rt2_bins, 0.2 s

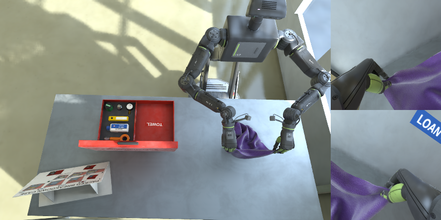R 679 -117 1022, 32 16 -93, 95 -4 32, 0, tips 16 37 125, 17 51 126, 7 45 63, -10 43 56, -22 42 51. L 679 130 1022, 31 -16 -94, -95 -2 -31, 0, tips 16 -37 125, 17 -52 126, 7 -45 63, -10 -43 56, -22 -42 51. Base. Camera 989 -497 2278, -40 1 -92, -2 100 2

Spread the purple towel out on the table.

0 131 126 167 125 113 136 254 128 128 128 128 128 128 128 128 128 128 128 128 128 128 128 131 128 166 131 113 120 255 128 128 128 128 128 128 128 128 128 128 128 128 128 128 128 128 128 128
